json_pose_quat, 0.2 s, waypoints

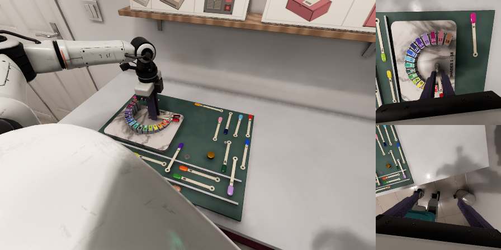R 326 -152 301, 0 0 -100, 0 -100 0, 128. L 399 494 45, 0 0 -100, 86 51 0, 18. Base. Camera 128 55 504, 50 48 -72, 69 -73 0
{"right": {"position": [0.326, -0.152, 0.301], "rotation": [0.000, -1.000, 0.000, 0.000], "gripper": 0.128}, "left": {"position": [0.399, 0.494, 0.045], "rotation": [0.000, 0.493, 0.870, 0.000], "gripper": 0.018}, "base": [0.000, 0.000, 0.000]}

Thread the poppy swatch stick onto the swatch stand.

{"left": {"position": [0.400, 0.493, 0.048], "rotation": [0.000, 0.495, 0.869, 0.000], "gripper": 0.023}}
